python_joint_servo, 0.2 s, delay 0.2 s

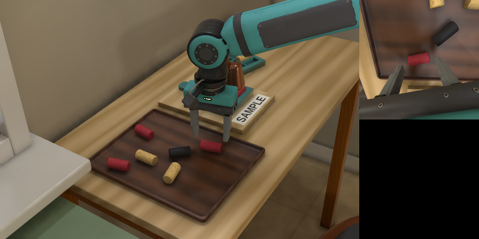R joints -2 -8 119 0 69 96, 552 14 57, 0 0 -100, 100 -7 0, 62. Camera 350 905 729, 24 -79 -57, -96 -27 -4
arm.servo_j([-0.029, -0.141, 2.076, 0.000, 1.207, 1.668])
arm.gripper.move(0.062)

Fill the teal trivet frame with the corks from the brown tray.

arm.servo_j([-0.030, -0.132, 2.106, 0.000, 1.168, 1.668])
